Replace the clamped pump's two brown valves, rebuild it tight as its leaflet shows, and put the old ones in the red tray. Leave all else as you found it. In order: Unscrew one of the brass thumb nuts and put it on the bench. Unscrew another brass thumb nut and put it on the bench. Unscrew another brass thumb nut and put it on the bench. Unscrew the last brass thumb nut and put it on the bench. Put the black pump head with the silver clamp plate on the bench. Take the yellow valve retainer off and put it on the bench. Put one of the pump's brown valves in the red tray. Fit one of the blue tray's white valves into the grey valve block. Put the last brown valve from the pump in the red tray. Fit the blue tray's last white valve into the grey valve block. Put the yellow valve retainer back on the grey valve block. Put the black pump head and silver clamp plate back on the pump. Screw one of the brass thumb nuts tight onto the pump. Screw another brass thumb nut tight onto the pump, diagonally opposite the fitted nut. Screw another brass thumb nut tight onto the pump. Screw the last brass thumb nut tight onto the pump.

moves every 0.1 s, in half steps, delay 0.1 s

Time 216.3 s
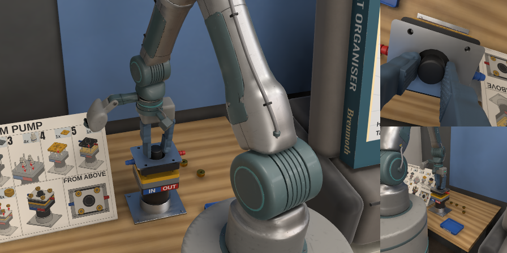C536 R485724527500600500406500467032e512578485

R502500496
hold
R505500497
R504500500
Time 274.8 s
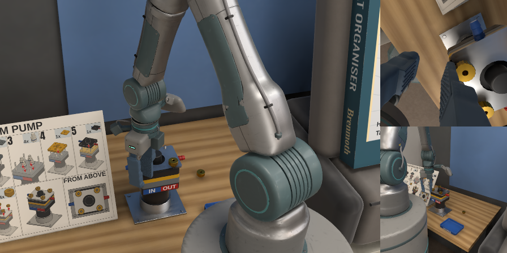C536 R482729510501600500543500590033e507576480

R473498524
R478498536
R490498537
R501496531
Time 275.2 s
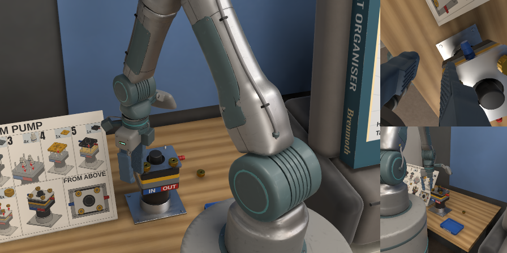C536 R477729514501600499544500590033e505578481

R512496533
R526496522
R533498507
R537498491
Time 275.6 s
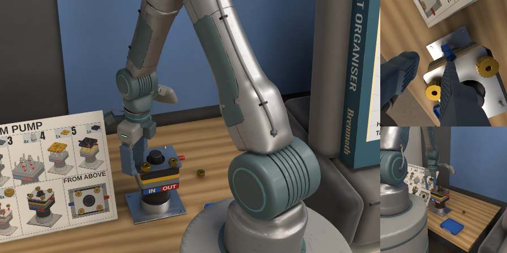C536 R478729521500600500543500590033e506579484

R536498482499494498497
R521498489499466498500
R507498500499434498500
R497498502500406500500
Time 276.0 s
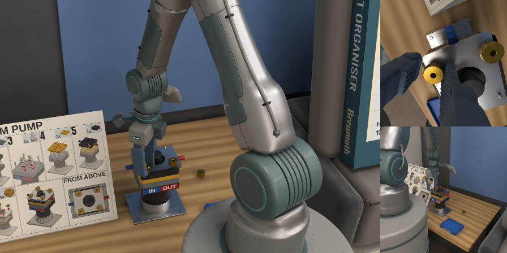C536 R483729520500600500527500596030e509578484

R491498501500390500500
R488498496500384500500
R487498491500384500500
R491498489498384501500
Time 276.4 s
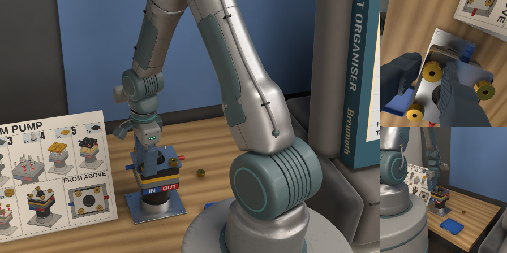C536 R481729520501600500449500586030e507579484

R494496487498384501500
R498496485498384501500
R499498484500384500500
R502498485500384500500
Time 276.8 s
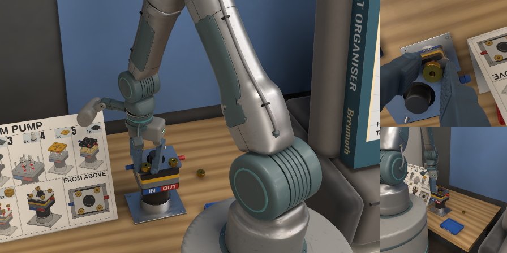C536 R479729517501600500400501506030e506579483

R505498485498384501500
R509498485498384501500
R512498485498386501500
R511496491500398500500
